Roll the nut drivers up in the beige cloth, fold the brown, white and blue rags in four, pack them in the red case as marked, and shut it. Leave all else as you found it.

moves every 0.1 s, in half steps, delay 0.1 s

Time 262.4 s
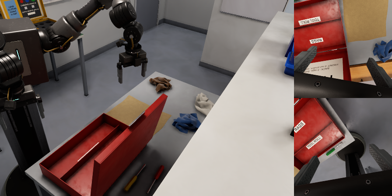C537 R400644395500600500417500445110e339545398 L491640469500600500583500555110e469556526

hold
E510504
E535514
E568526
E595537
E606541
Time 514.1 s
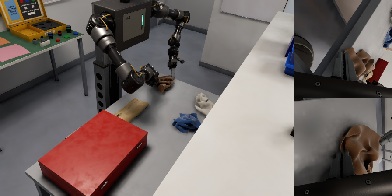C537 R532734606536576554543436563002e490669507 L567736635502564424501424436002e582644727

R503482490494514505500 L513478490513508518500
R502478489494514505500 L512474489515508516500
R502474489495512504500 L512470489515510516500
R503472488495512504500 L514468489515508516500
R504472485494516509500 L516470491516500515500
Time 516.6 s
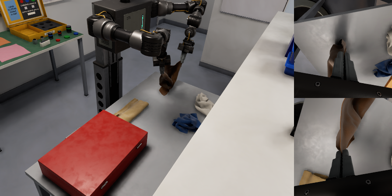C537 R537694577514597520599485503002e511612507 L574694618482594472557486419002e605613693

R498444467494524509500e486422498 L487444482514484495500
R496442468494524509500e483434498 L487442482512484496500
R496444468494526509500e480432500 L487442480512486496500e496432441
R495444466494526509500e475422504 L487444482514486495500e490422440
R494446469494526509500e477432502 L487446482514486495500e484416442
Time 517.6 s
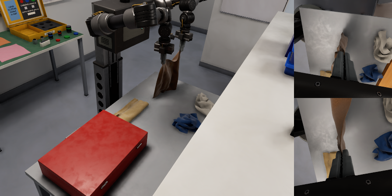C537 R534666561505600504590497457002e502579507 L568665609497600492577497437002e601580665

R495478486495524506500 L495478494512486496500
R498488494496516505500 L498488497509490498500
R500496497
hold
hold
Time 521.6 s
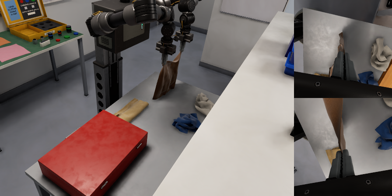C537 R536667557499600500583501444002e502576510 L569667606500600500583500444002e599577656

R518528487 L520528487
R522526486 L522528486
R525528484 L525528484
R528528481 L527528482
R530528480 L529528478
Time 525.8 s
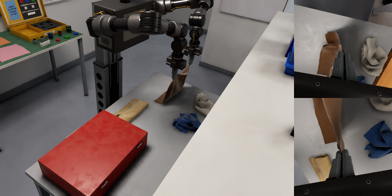C537 R551681546500600500583500444002e508588509 L584681596500600499583499444002e602589650

R454458529 L456458528
R451456532 L451454534
R448456534 L449454536
R449456536 L450458533e484456515
R454462532 L453462530e483460510
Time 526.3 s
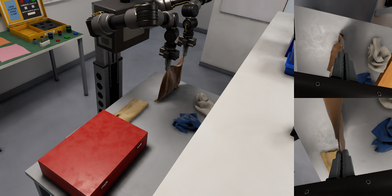C537 R539671554500600500583500444002e504580509 L573670604500600499583499444002e600581655

R465472524 L464472525
R476482515 L476482515
L489492506
R498500501 L498500501
R502506499 L502508499
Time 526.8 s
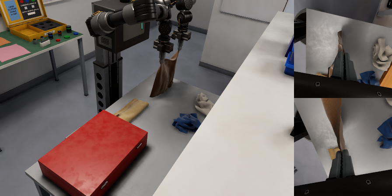C537 R531664559500600500583500444002e501575510 L565664609500600500583500444002e598574657

R503510498 L503510498
R506512498 L505512496
R506514495 L506512495
R510516493 L510516493
R516518488 L516518488
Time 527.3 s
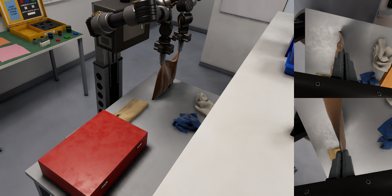C537 R532666559500600500583500444002e502577509 L566666609500600500583500444002e599576656

R524518485 L525520484
R530518480 L530518480
R533518478e504510499 L533518478
R536516475 L536514475
R540512473 L540512473
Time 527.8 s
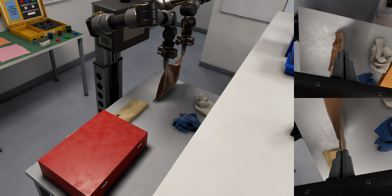C537 R539671554499600500583501444002e504581509 L572671604500600500583500444002e600581654

R541512472 L541512472
R543514470 L541514472
R541516472 L542516473e500510483
R538520474 L538520474
R536524475 L536524475
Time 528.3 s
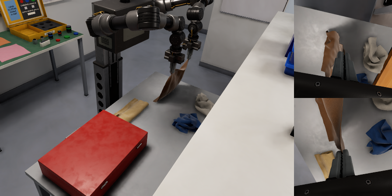C537 R549675547499600500583501444002e506584509 L583675597500600500583501444002e601585651

R536530475 L536530475
R536536475 L536536475
R538540477 L536540475
R536544475 L536544475
R535546476 L536546475
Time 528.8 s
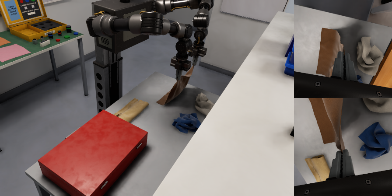C537 R558682542499600500583501444002e510591511 L591682591500600500583501444002e602591646

R533548478 L533546478
R532544479e516528515 L530544480
R527544480 L528544481
R525538484 L525540484
R522534486 L520534487e496518478
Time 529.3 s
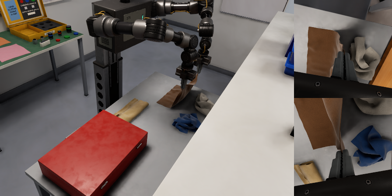C537 R567695535499600500583501444002e515599515 L601695585500600500583500444002e603600640

R517528490 L516526488
R510520493 L511520492
R504510495 L504512495
R502504499 L502504499
hold
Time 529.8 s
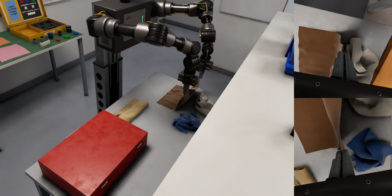C537 R571701533500600500583500444002e517605517 L604702582500600500583500444002e602604637

hold
hold
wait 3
R496500501 L497500502
R493500500 L495500504
R490500500 L492500506
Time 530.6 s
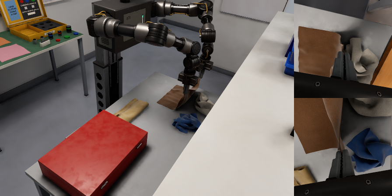C537 R571702533500600500583500444002e517605517 L604702583500600500583500444002e602604637

R487500500 L491500504
R487502500 L491502504
R487502500 L492502506
R487502500 L490502507
R488500501 L490500507
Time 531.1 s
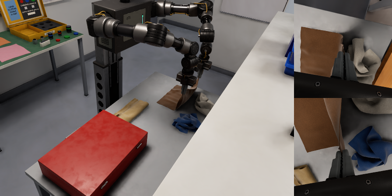C537 R568702533500600500583500444002e516605515 L602702584500600500583500444002e603604638

R488500501 L492500506
R488500501 L492500506
R490502500 L494502505
R490502500 L495502504
L497500502
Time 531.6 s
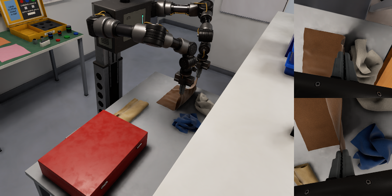C537 R565702533500600500583500444002e514604512 L600702585500600500583500444002e603604639

hold
L498500501502498499500
hold
hold
R498500501 L498500501
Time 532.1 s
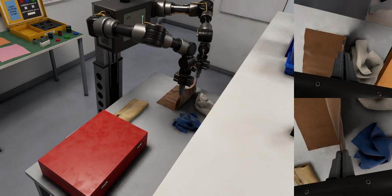C537 R564702533500600500583500444002e514604512 L600702586500600500583500445002e603604639

R489500506 L490500507
R477502510 L480502513498502501500
R465506514502502499500 L470506520
R460508517 L465508524
R460510520 L464510525
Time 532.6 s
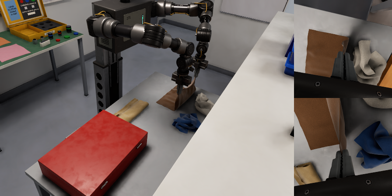C537 R561703535500600500583500444002e512605509 L597703588500600500583500444002e604605641

R463510520 L464510522
R466512521499500498500e494500492 L468514521500500500500
R472514519498500497500 L472514519499500498500
R473516518498500497500 L473516518498500497500
R475518516498500497500 L475518516496500495500
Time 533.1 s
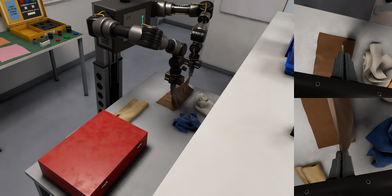C537 R552706539501600500582499443002e510605506 L589706593500600500583499444002e605607644

R476520515498500497500 L476520515e502508503
R476524515498500497500 L476522515498500497500
R476526515496500495500 L479524516498500497500
R478526514496500495500 L479526516496500495500
R479524516496500495500 L478526514
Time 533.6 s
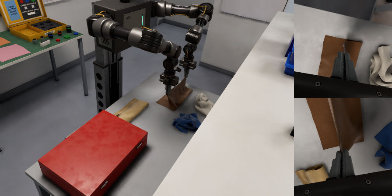C537 R545712544505600497582494444002e510610505 L582712598504600497582495444002e605610645

R479528516498500497500 L476528515498500497500
R478530514496500495500 L478530514496500495500
R480534513496500495500 L479534516495500494500
R478538514496500495500 L479538516497500492500
R480540513496500495500 L478540514498500494500
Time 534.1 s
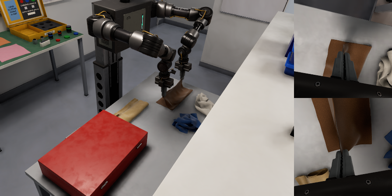C537 R540719547509599494582490444002e511616506 L577719601508599494582490444002e605617644

R481538512497500492500e506530511 L483538510496500495500
R486534511497500492500 L486534508496500495500
R489528508 L489528508
R492524506499500498500 L492524506498500497500
R494522502499500498500 L494522505e495514494
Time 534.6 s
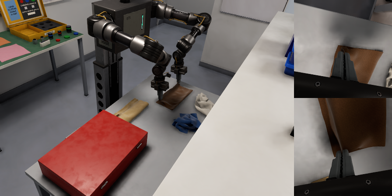C537 R536728550514599492582484444002e512623509 L573728604513599492582485444002e604626642

R496520501 L495520504e496512495
R497514502499500498500 L497514502499500498500
R497510502 L498510501
R498504501
R500502500
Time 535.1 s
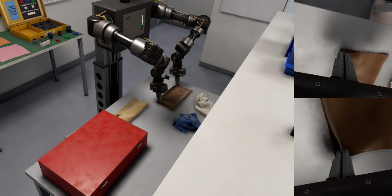C537 R535733551515599491581483444002e512627510 L572732605514599490581483444002e604629642

L500504500
hold
hold
hold
L500500500
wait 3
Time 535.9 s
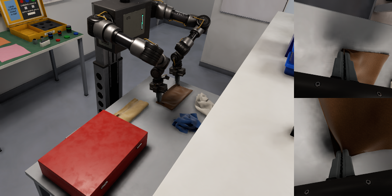C537 R535733551515598491581483444002e512628509 L571732605514599490581483444002e604629642

L500500500
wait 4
L500500500
hold
hold
hold
R500500500500500500510 L502502499500500500510
R500500500500500500516 L503504500500500500516
L503504500
R500498500497500500510 L502504499500498500523
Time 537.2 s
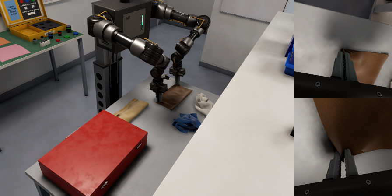C537 R535733551515599491581483445017e512628509 L572732605514599490581483444003e604629642

L503500498
R500496500500500500509 L502498499499500498509
R500496500500500500500 L502496499
R502492499500500500504 L500494500500500500505
R500480500501500502500 L500480500501498502500
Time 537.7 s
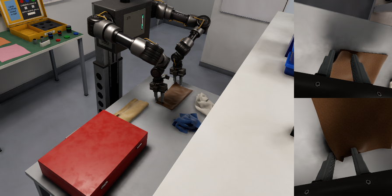C537 R535732551515598490581482445036e513627510 L572733605515598490582482445035e604630642

R500462500502500503505 L498464504502500503504
R498448501502500506500 L499450506502500503500
R500444500502498506500 L500442510504500505500
R503452500502488503500 L503444510502500506500
R506462501504478502500 L507450510499500508500
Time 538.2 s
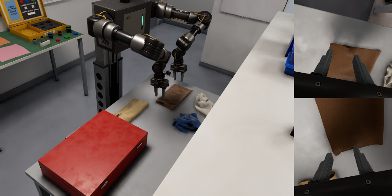C537 R535723551512599492582486445045e512619509 L572723606512599492582485445044e605622643

R510468500505472504500 L511454512499500508500
R514472499505472504500e490472487 L515454516499500508500e508458551
R517472500506472501500e490470490 L519454518499500508500e509458558
R518476501506472501500 L520454520498502511500e505460564
R520476500505470504500 L521456522498502511500
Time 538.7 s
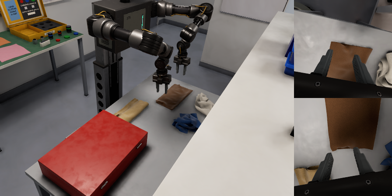C537 R538714551511599498593489464045e510611505 L575711609505599491583491445044e607611655

R520480500505470504503 L521462522499500508500
R520482500505472504500 L520468520499500508500
R517486500506472501500 L518470517499500508500
R513490500506472501500 L515476514497500510500
R510494500504472502500 L510482510497500510500
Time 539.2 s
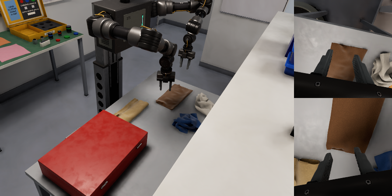C537 R543709551508600505599493489048e508607504 L580701614497599489583497445044e607604670

R506496501504482502500 L506492505
hold
R500500500 L500500500
hold
hold
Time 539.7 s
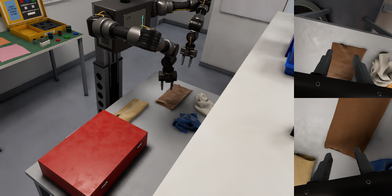C537 R544708551506599509600494501048e508607504 L582699616492599488583500445044e607604675

R506504508497488500503
R514508515496476501504
R520510520496470501500
R522512523496468501506
R525514526496468501500e531502544
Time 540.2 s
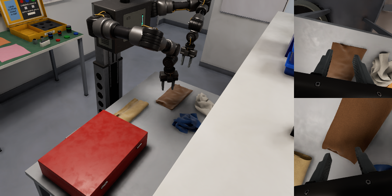C537 R546710553505600507599494515052e511607508 L582699616492599488583500445044e607604675

R525516526496470501500e530502547
R526516528497470500500
R527518530497470500504
R529520528497468500500
R529522528496470501500
